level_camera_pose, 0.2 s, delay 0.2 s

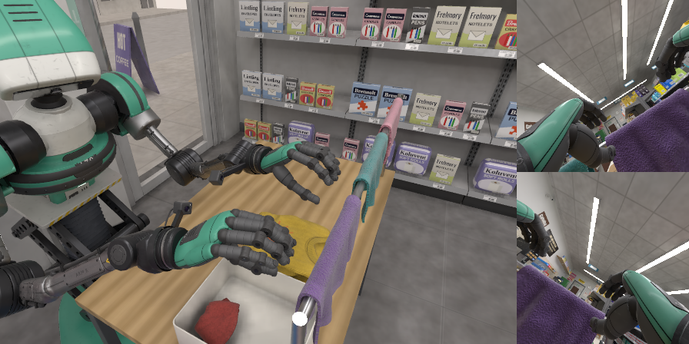R 20 332 293, 90 37 -23, 36 -93 -9, 45, tips 15 17 124, 21 77 125, 4 77 125, -12 77 122, -27 79 109. L 108 334 455, 70 38 -60, -29 92 25, 45, tips 15 -16 124, 21 -77 126, 4 -77 125, -13 -77 122, -28 -80 110. Base. Camera 666, -1 55 84, 100 2 0
R505583323590537477536407491045t500500500i500500500m500500500r500500500l500500500 L527584364570538440471592525045t500500500i500500500m500500500r500500500l500500500 B500500500

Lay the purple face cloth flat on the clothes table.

R508584323590537477536407491043t500501500i500499500m500498500r500499500 L529585362570538440471592525044i500501500m500501500r500501500l500501500
